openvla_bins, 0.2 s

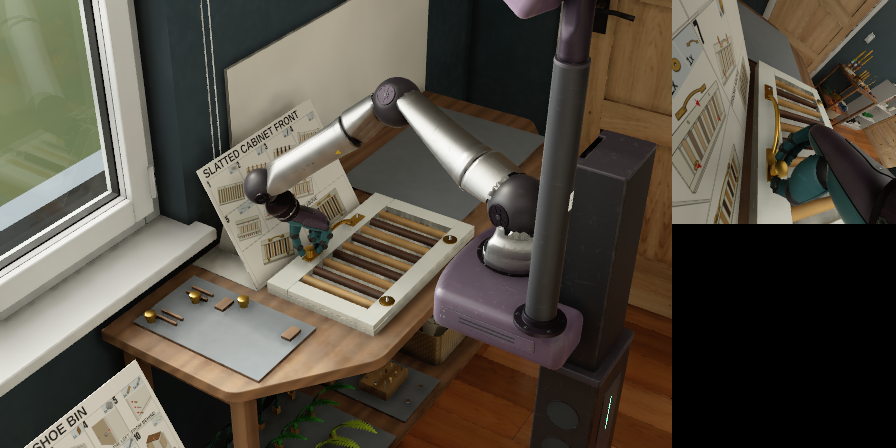R -59 56 2321, 2 83 55, 89 -26 37, 22, tips 15 27 125, 24 63 125, 7 64 126, -10 42 56, -22 42 51. Base. Camera 1382, -1 -83 -55

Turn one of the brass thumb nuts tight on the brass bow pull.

127 128 128 128 92 105 79 128 126 128 128 130 128 128 130 128 128 128 128 128 128 128 128 128 128
